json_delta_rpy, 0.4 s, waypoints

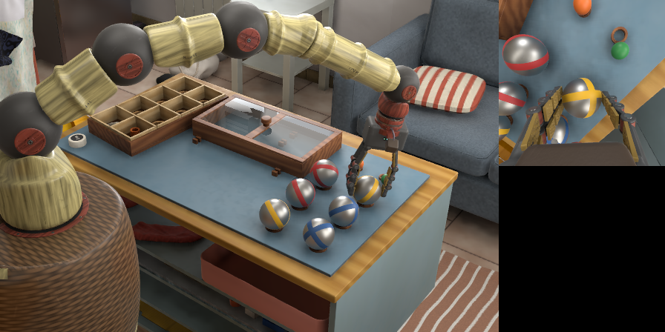R 661 -413 57, -11 14 -98, 59 -79 -18, 69. Base. Camera -671 -1022 1045, 68 49 -54, 58 -81 0

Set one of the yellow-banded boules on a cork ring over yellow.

{"arm": {"position": {"x": 1.6, "y": 15.3, "z": 46.9}, "rotation": {"roll": -0.1, "pitch": 0.0, "yaw": 0.0}, "grip": 0.44}}
